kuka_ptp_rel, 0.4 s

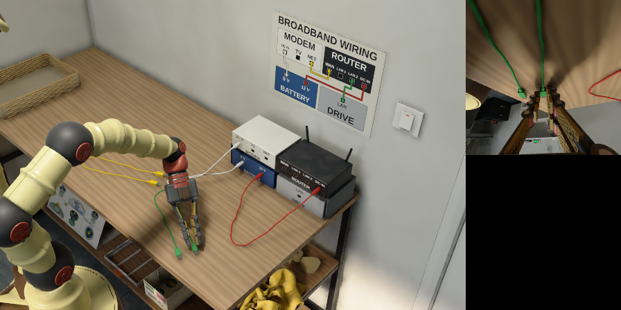R joints -26 -18 72 75 -35 79 140, 443 31 29, -8 -66 -74, 99 -13 1, 14. Torso joints 30. Camera 24 -1048 1277, 36 69 -62, 89 -45 0

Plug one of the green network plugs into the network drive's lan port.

PTP_REL {A1 -0.67, A2 -4.24, A3 -3.26, A4 2.32, A5 -2.84, A6 0.99, A7 -8.02}
GRIP(0.0)
